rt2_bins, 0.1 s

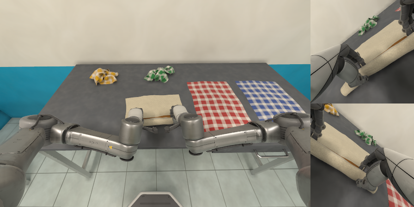R 518 -102 826, 21 2 -98, 97 9 21, 27, tips 15 30 134, 25 74 136, 7 74 135, -11 72 132. L 501 81 825, 20 2 -98, -98 -9 -20, 27, tips 15 -30 134, 25 -73 136, 6 -74 135, -11 -73 132. Base. Head 0 48. Camera 133 0 1387, 67 0 -75, 0 -100 0

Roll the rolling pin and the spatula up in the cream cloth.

0 128 128 128 128 128 128 224 128 128 128 128 128 128 128 128 128 128 128 128 128 128 128 128 128 128 224 128 128 128 128 129 127 128 130 128 128 129 128 128 128 128 128 128
